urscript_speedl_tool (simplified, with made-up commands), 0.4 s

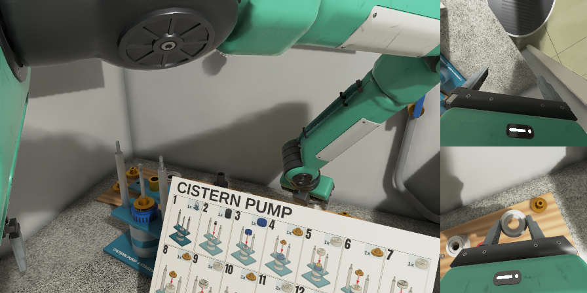R 229 543 757, 32 82 48, 84 0 -55, 56. L -386 460 440, 0 100 0, -93 0 -36, 110. Base. Camera 1402, 0 46 89, 100 0 0

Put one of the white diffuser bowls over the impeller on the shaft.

right: speedl(in_tool([-0.034, -0.111, -0.165, 0.02, 0.00, -0.03]), a=5)
right: rq_move(147)
left: speedl(in_tool([0.000, 0.000, 0.000, 0.00, 0.00, 0.00]), a=5)
left: rq_move(0)
set_base([0.000, 0.000, 0.000])
